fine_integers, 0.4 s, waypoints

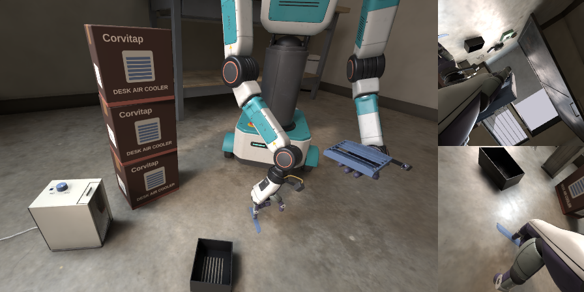R 364 22 30, -12 32 -94, 34 -88 -34, 51, tips 15 0 122, 15 95 121, 6 36 87, -9 32 78, -18 32 70. L 358 254 338, 47 -20 86, -62 62 48, 26, tips 56 -104 74, 27 -141 91, 5 -150 97, -18 -142 93, -40 -121 80. Camera 919 -44 575, -85 -19 -49, -24 97 5
36429,2187,2953,-27503,-5132,902,5067,1537,-18,12191,1543,9477,12110,593,3621,8707,-871,3151,7786,-1834,3206,7039,35768,25389,33751,4061,3720,8117,2625,5574,-10410,7412,2684,-14107,9127,474,-14963,9696,-1783,-14161,9277,-4006,-12129,7982

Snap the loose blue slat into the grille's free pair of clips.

36196,1973,2907,-27489,-5126,913,5096,1540,-41,12185,1559,9476,12096,640,3639,8701,-880,3146,7745,-1756,3234,7082,35778,25386,33748,4061,3726,8116,2639,5565,-10428,7395,2674,-14082,9179,485,-14926,9692,-1751,-14108,9283,-4006,-12119,7977
